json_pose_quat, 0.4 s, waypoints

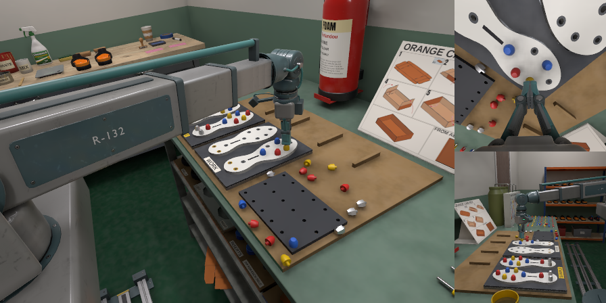R 686 251 71, 0 0 -100, 71 71 0, 0. Base. Camera 252 -359 525, 31 78 -54, 89 -44 -12
{"arm": {"position": [0.686, 0.251, 0.071], "rotation": [0.001, -0.383, -0.924, 0.000], "gripper": 0.000}, "base": [0.000, 0.000, 0.000]}

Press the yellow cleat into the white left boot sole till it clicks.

{"arm": {"position": [0.686, 0.251, 0.055]}}
